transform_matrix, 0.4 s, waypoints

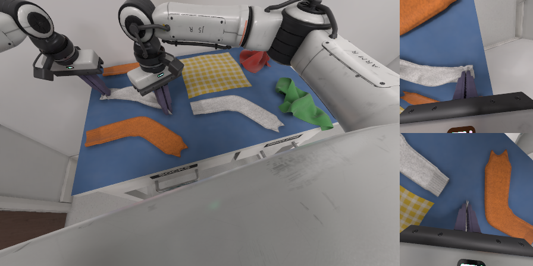R 479 -17 773, 1 0 -100, -41 91 0, 4. L 642 189 777, 25 -5 -97, 22 97 1, 2. Base. Head -19 58. Camera 135 -22 1138, 50 -17 -85, -32 -95 0
right matrix: -0.914 -0.406 0.006 0.479 -0.406 0.914 0.001 -0.017 -0.006 -0.002 -1.000 0.773; gripper: 0.004
left matrix: -0.941 0.225 0.254 0.642 0.219 0.974 -0.052 0.189 -0.259 0.006 -0.966 0.777; gripper: 0.002
base: 0.000 0.000 0.000
head: -0.327 1.014

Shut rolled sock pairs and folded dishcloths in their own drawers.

right matrix: -0.914 -0.406 0.004 0.482 -0.406 0.914 0.001 -0.017 -0.004 -0.001 -1.000 0.799; gripper: 0.000
left matrix: -0.941 0.224 0.252 0.640 0.218 0.974 -0.052 0.188 -0.258 0.006 -0.966 0.800; gripper: 0.000
